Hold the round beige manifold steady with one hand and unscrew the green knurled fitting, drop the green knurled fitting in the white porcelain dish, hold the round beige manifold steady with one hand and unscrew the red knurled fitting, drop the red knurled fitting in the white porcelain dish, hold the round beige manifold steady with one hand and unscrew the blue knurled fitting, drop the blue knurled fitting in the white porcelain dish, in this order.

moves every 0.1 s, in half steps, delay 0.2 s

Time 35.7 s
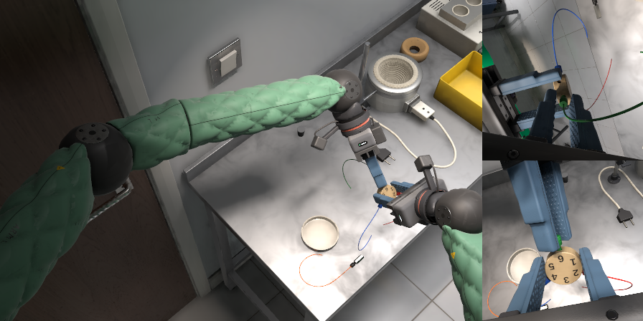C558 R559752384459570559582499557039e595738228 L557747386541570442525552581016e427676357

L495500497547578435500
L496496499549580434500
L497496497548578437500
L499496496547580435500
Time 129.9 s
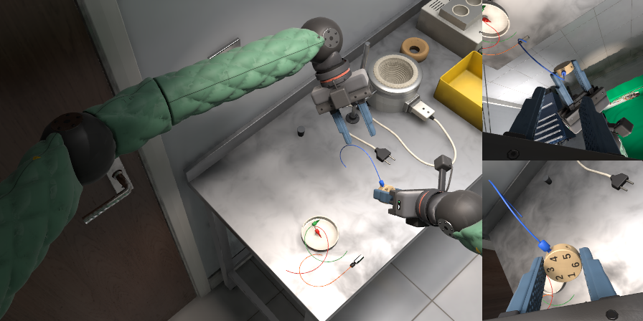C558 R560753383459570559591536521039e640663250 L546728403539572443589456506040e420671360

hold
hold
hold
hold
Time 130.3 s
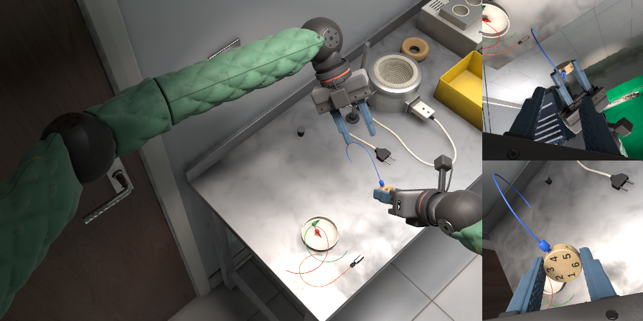C558 R560753383459570559591536521039e640663250 L546728403539572443589456506040e420671360

hold
hold
hold
hold
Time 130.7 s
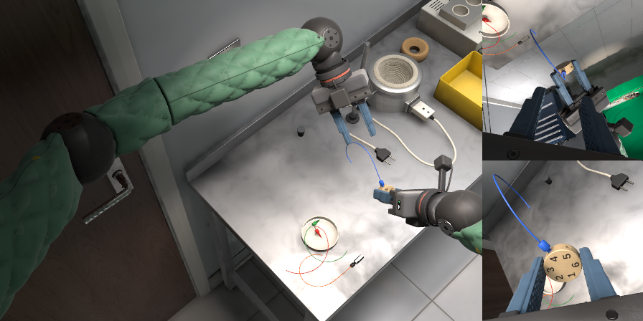C558 R560753383459570559591536521039e640663250 L546728403539572443589456506040e420671360

hold
hold
hold
hold
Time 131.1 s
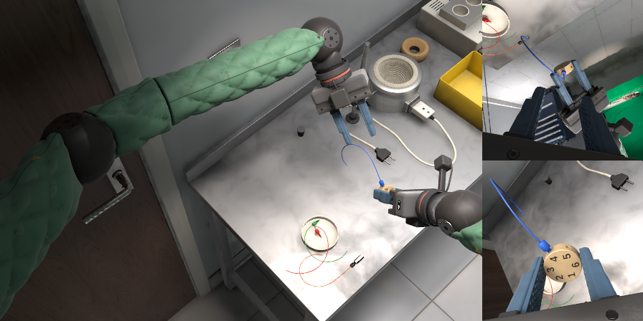C558 R560753383459570559591536521039e640663250 L546728403539572443589456506040e420671360

hold
hold
L500502490497494503500
L504508483493488508500
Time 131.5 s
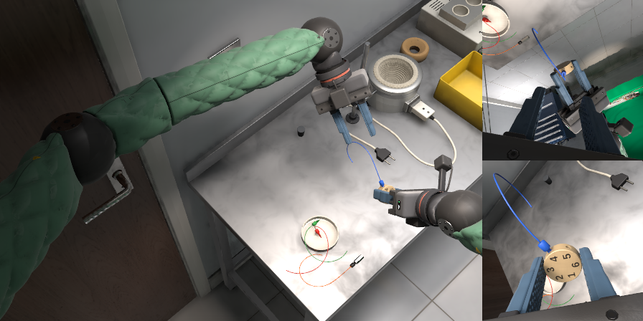C558 R560753383459570559591536521039e640663250 L546728403539572443589456506040e420671360

L513520475491482514500
L520528467486474519500
L526540458483468524500
L526544458483468524480
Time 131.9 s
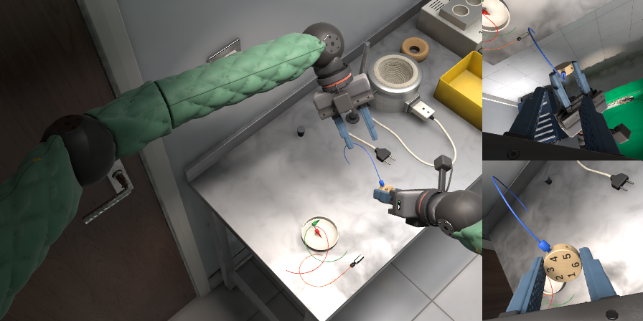C558 R560753383459570559591536521039e640663250 L548732399540572443591463517040e421673359

L526544460488476519500e551518481
L521538465492484512500
L518532468495492507500
L513524473
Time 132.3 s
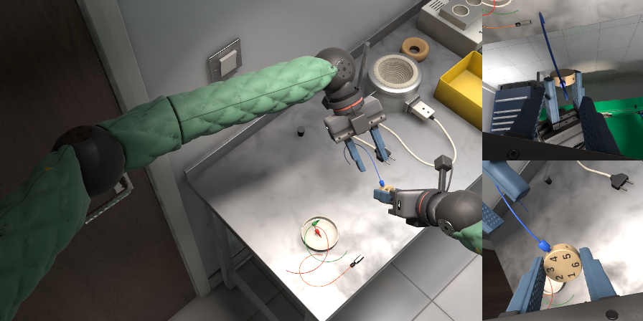C558 R560753383459570559591536521039e640663250 L554741391540572443590480538026e424677357

L510518479
L505510487
L502506491
L499502494505506495496
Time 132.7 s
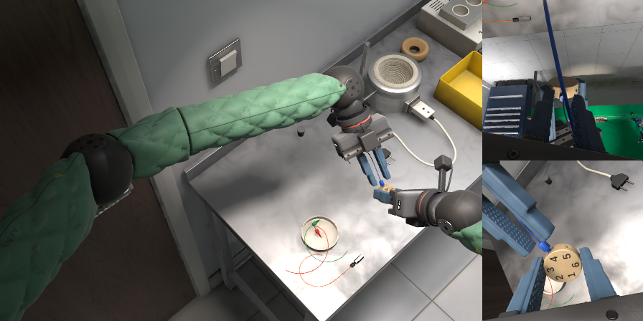C558 R560753383459570559591536521039e640663250 L557747387539572443590483540020e426680356

L497500497519532473500
L497498497537562451500e532512485
L497496497546580437500
L497496497548582437500
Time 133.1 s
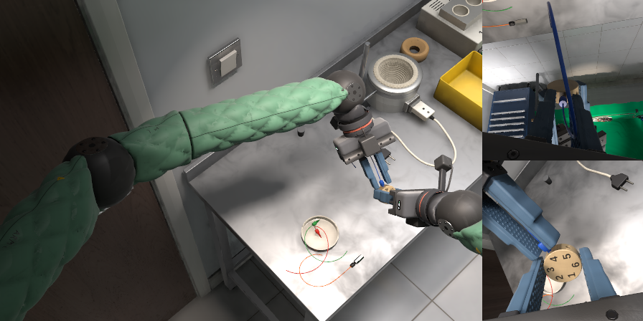C558 R560753383459570559591536521039e640663250 L557748386540572443592468524016e426682355

L497498497546582437500e534514485
L497496497547584435500
L498496498547586435500
L497496497548584437500e536508486
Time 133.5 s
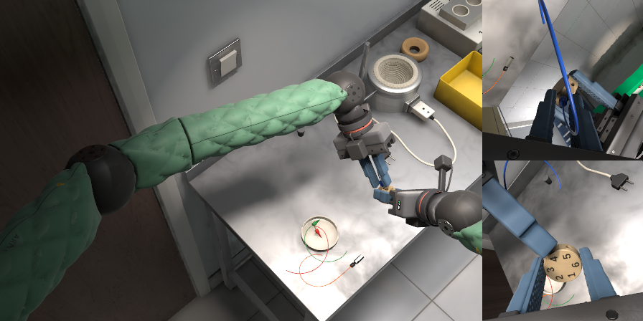C558 R560753383459570559591536521039e640663250 L557748386540572443562434458016e426685354

L497496497548582437500
L497496497547584435500
L497498497545584435500e535508484
L498496498546582437500
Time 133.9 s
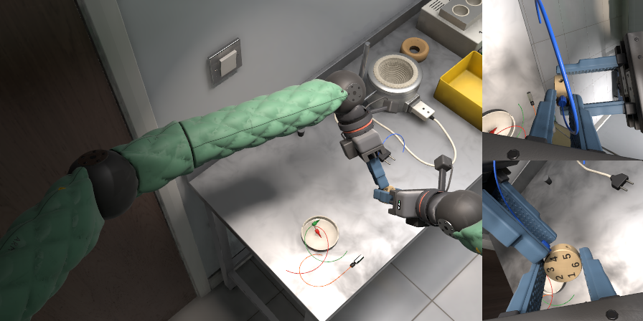C558 R560753383459570559591536521039e640663250 L557748386540573444492442419016e427688352

L498496498547582435500
L499496496547582435500e532504487
L497496497547584435500
L497494497548582437500
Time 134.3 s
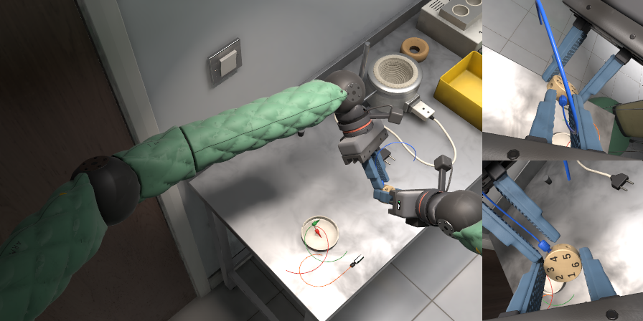C558 R560753383459570559591536521039e640663250 L557748386540572443427487433016e427690351

L497496497547582435500e532504489
L497496497547584435500
L498496498547584435500
L499496496544576439484e533500491
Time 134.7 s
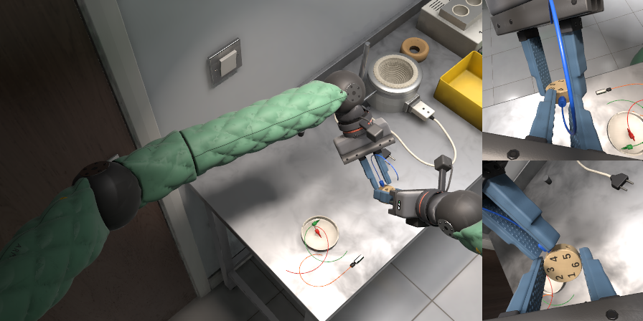C558 R560753383459570559591536521039e640663250 L557748386540572443410542490016e428692350

L497496497529550461500
L495496497511520485500
hold
L498496498497494505500
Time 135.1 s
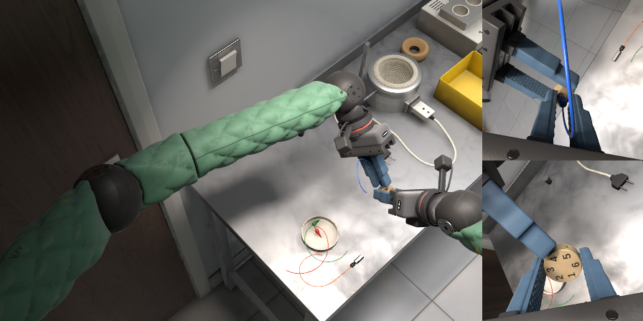C558 R560753383459570559591536521039e640663250 L558748386539572443435566539008e428692349

L498496498483466524500
L498496498465438548500
L497496497456420561500e526488498
L497496497454420563500
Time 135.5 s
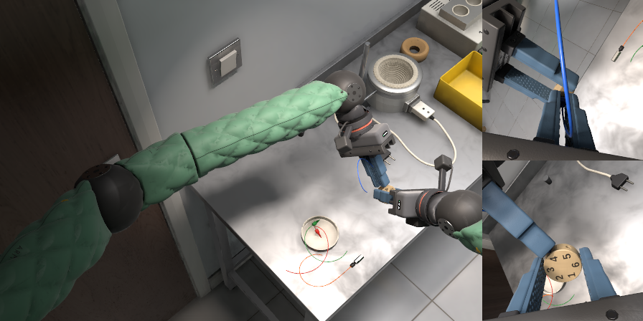C558 R560753383459570558591536521039e640663250 L558748386540572443423560523008e428692349

L496496499454420563500
L498496498455418565500e533480499
L497496497455416565500
L497496497454418563500
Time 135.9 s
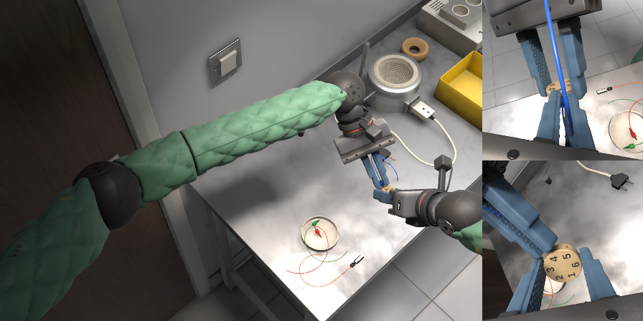C558 R560753383459570558591536521039e640663250 L558748386540572443410517459008e427690351

L495496497454418563500e529476504
L496496499454420563500
L496494499454420563500
L497498497454418563500e533484499
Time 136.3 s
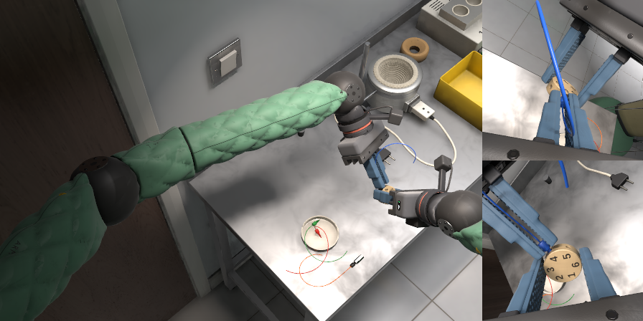C558 R560753383459570559591536521039e640663250 L558748386540572444454463420008e427687353

L497496497454420563500
L498494498454418563500
L497496497452418563500
L495496497453416565500e530484498
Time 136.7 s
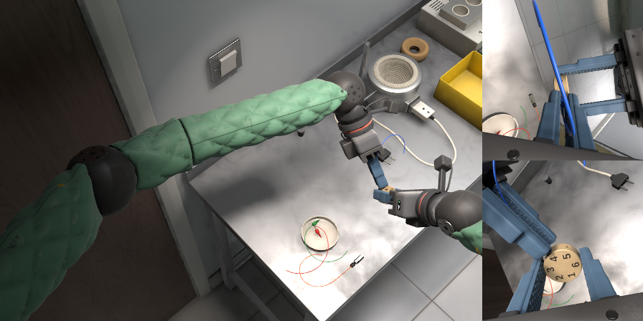C558 R560753383459570559591536521039e640663250 L558748386540572443525432431008e427684354

L495496497453416565500
L497494497453414567500
L497496497451414568500e534484495
L497496497453416565500
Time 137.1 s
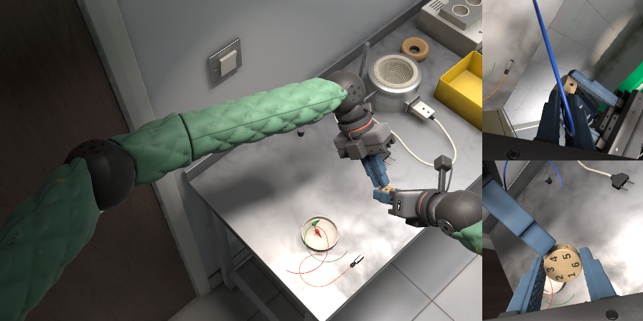C558 R560753383459570559591536521039e640663250 L557748386540572443582445487007e426681355

L497496497451414566500e532482495
L497496497451414566500
L497496497453414565500
L497496497451414568500e533484493
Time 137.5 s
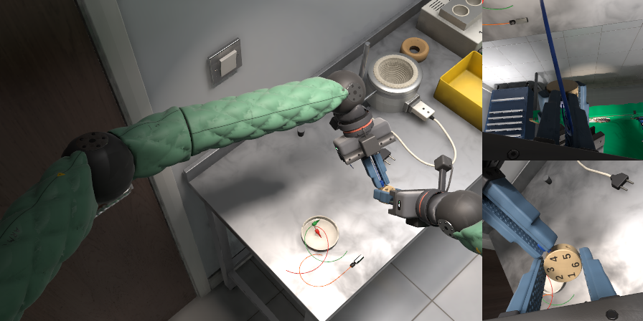C558 R560753383459570558591536521039e640663250 L558748386540572443585494552007e427676357

L497494497451414568500
L497496497453416565500
L497496497453416565500e536484494
L497496497456420563514
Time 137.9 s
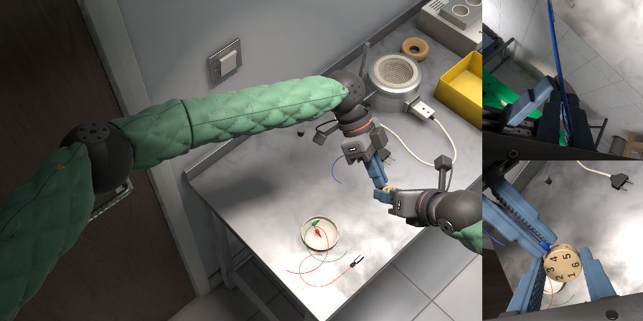C558 R560753383459570559591536521039e640663250 L557748386540572443529549582007e427672358

L498494498472450541509
L497496497489480515500
hold
L495498497500500500500
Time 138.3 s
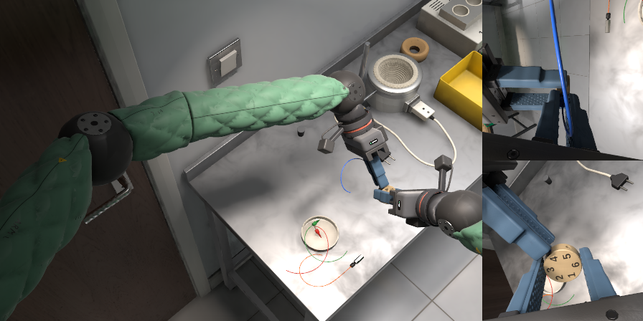C558 R560753383459570559591536521039e640663250 L558748386539572443472568567016e428669359

hold
hold
hold
L497496497521534473500
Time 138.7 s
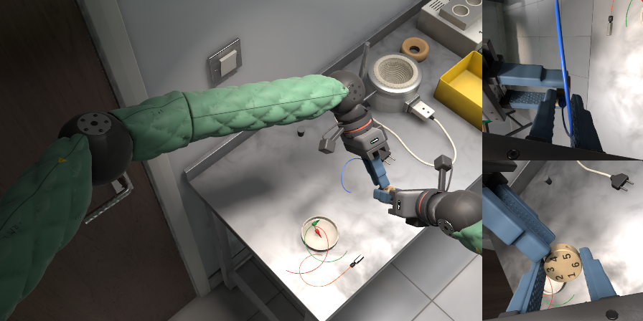C558 R560753383459570559591536521039e640663250 L557748386540572443472569567016e428669359

L497496497540568447500e527528484
L497496497547584435500e528554476
L498496498547586435500e528588459
L495500497547584435500e528590457
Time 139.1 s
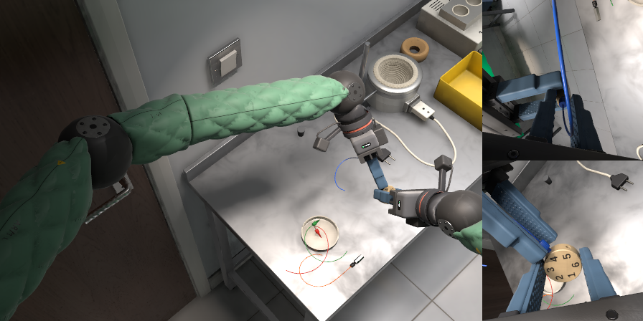C558 R560753383459570559591536521039e640663250 L558747386540572443521553582016e427673358

L495500497545582435500
L497496497546582437500
L497496497546580437500
L499496496546582437500
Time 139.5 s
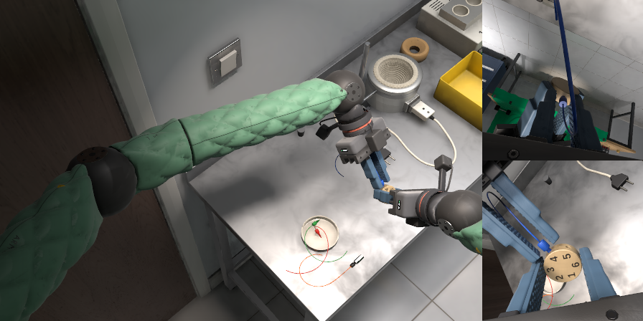C558 R560753383459570559591536521039e640663250 L557748386539572443580504560016e427686353

L497498497546580437500
L500496498546580437500e532502487
L496496499546580437500
L498494498546582437500
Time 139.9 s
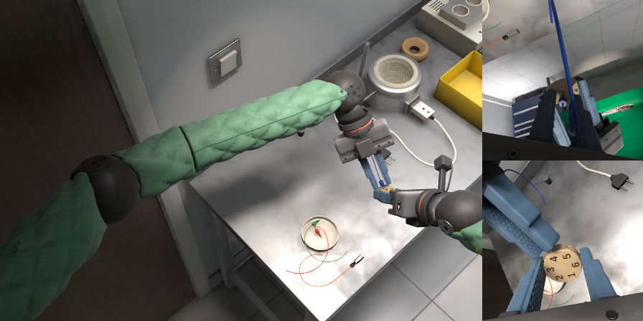C558 R560753383459570559591536521039e640663250 L557748386540572443588452500016e427689351

L497496497546582437500
L499496496548582437500e532500489
L497498497546580437500
L497496497546582437500
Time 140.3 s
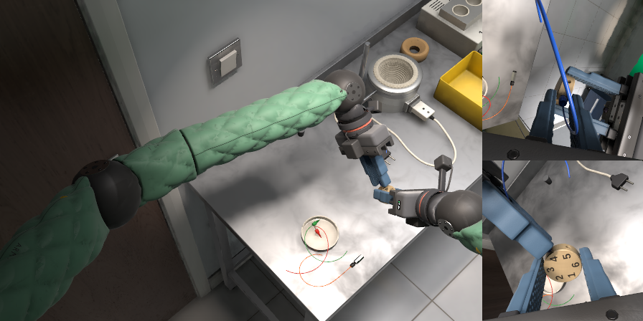C558 R560753383459570559591536521039e640663250 L557748386540572443541431440016e427691350

L497496497546582437500e532500489
L498494498547582435500
L498496498548582437500
L497496497546580437500e533496493
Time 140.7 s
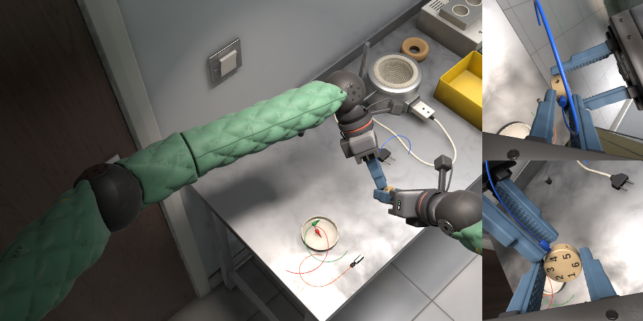C558 R560753383459570559591536521039e640663250 L557748386540572443468453418016e428693350

L497496497546582437500
L496496499546582437500
L497496497546582437500
L497496497546580437500
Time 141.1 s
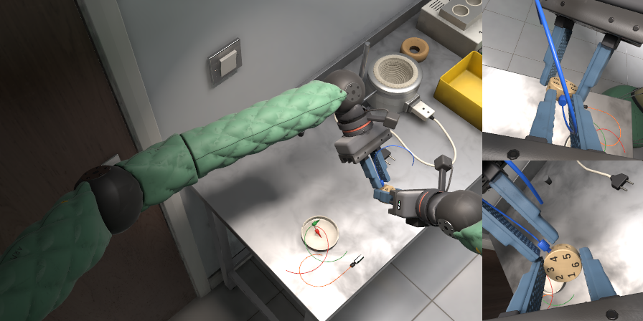C558 R560753383459570559591536521039e640663250 L557748386539572443415505447016e428694349

L497498497544578437484e529494494
L497496497530554459500
L498496498515522483500
L497496497
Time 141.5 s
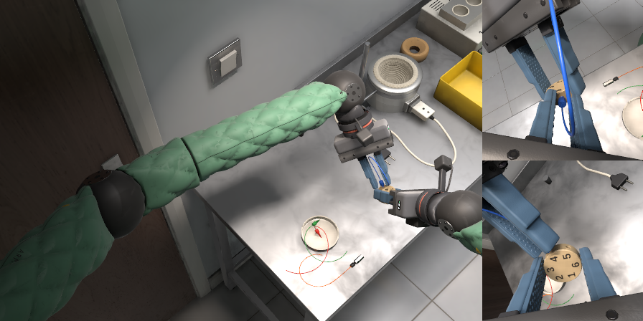C558 R560753383459570559591536521039e640663250 L557748386539572443413549501013e428694348

L497496497500498500500
L497496497486474519500
L498496498466442544500
L498496498456422561500
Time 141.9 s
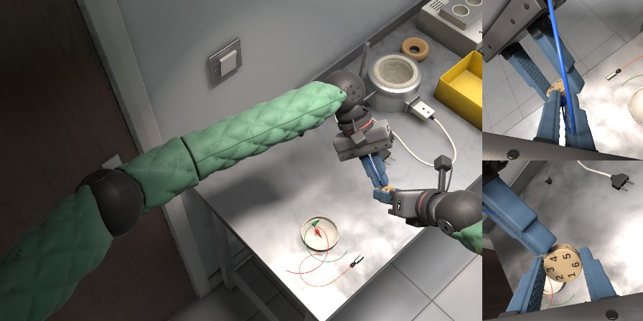C558 R560753383459570559591536521039e640663250 L557748386540572443411546497008e428695348

L497496497456420563500e528484498
L497496497456420563500
L497496497456420563500
L497496497454418563500e528486498
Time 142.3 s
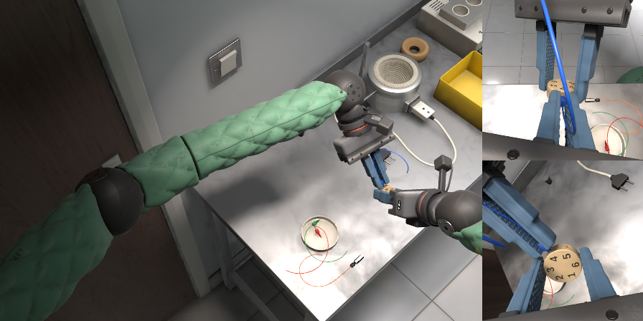C558 R560753383459570559591536521039e640663250 L557748386540572443420496440008e428693349

L497496497454418563500
L498496498454418563500
L497496497454420563500
L497496497454418563500e529482500
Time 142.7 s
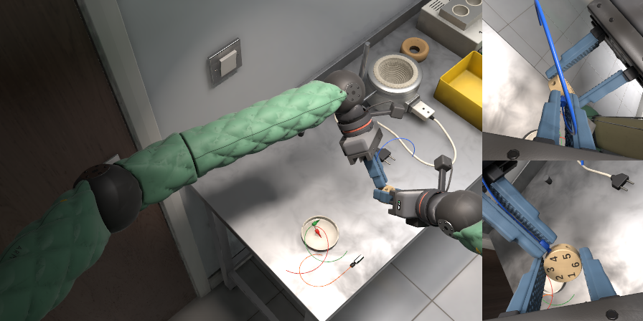C558 R560753383459570559591536521039e640663250 L557748386540572443479447418008e428692350

L497496497454418563500
L498496498454418563500
L497498497454420563500
L497496497454418563500e529484500
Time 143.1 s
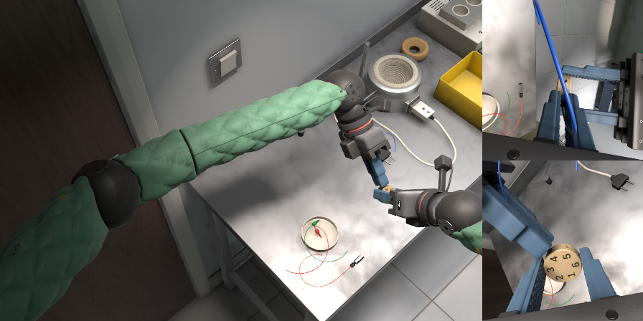C558 R560753383459570559591536521039e640663250 L557748386540572443551431448008e427690351

L497496497454420563500e525472503
L497496497454420563500
L497496497454418563500
L497496497454418563500e528484498
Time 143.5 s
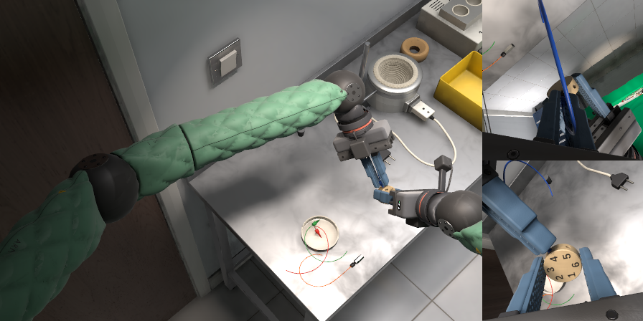C558 R560753383459570559591536521039e640663250 L557748386540572443590458510008e427687352

L497496497454418563500
R496496499 L497496497454420563500
L497496497454418563500e532486497
L497496497453416565500
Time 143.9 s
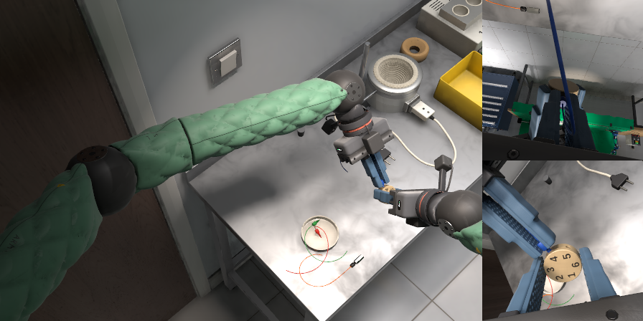C558 R560753383459570559591536521039e640663250 L557748386540572443574512567008e426684354

L497496497453416565500
L497496497453414565500e534460507
L497496497453416565514e540430514
L497494497464436551509e541438508
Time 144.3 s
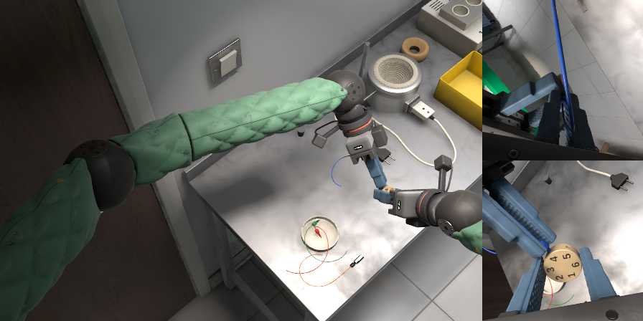C558 R560753383459570558591536521039e640663250 L557748386540572443509558581008e426679356

L497496497483468524500
hold
hold
hold
